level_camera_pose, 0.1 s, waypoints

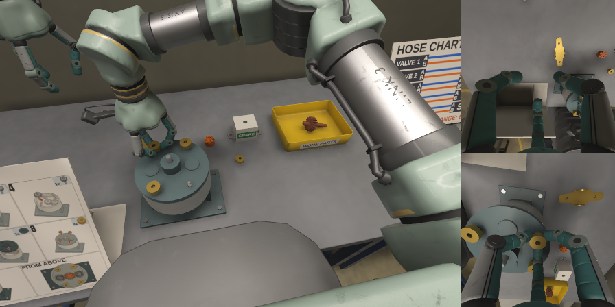R -175 404 335, 0 100 0, 22 0 98, 21, tips 0 -19 145, 17 9 145, -15 9 145. L -371 280 428, 0 100 0, 76 0 65, 59, tips 0 37 147, 33 -19 147, -32 -19 147. Camera 570, 0 79 61, 100 0 0
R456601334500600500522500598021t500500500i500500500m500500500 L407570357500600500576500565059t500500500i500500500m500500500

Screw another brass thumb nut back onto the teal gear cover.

R456601334499600500562500579007t500514493i484490491m515490492
